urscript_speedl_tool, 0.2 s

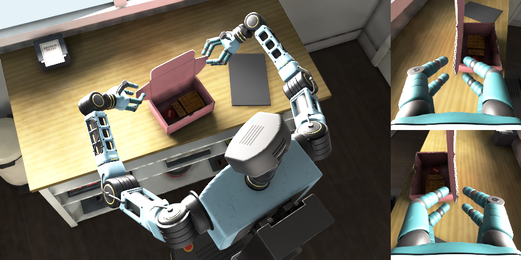R 125 1437 979, -73 61 -29, -43 -9 90, 23, tips 19 -20 130, 19 20 130, -19 20 131, -19 -21 131. L -145 1436 808, 58 62 53, 62 8 -78, 26, tips 19 21 131, 19 -21 131, -19 -21 131, -19 21 131. Base. Camera 1600, 5 91 42, 100 -5 0

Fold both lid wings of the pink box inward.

speedl(in_tool([-0.001, -0.001, 0.004, 0.02, 0.01, 0.00]), a=5) # right
rq_move(197) # right
set_thumb([0.000, -0.026, 0.009]) # right
set_index([0.000, 0.043, 0.014]) # right
set_middle([0.000, 0.044, 0.014]) # right
set_ring([0.000, -0.038, 0.014]) # right
speedl(in_tool([0.002, -0.002, 0.003, 0.00, 0.00, 0.00]), a=5) # left
rq_move(196) # left
set_thumb([0.000, 0.000, 0.000]) # left
set_index([0.000, 0.000, 0.000]) # left
set_middle([0.000, 0.000, 0.000]) # left
set_ring([0.000, 0.000, 0.000]) # left
set_base([0.000, 0.000, 0.00])
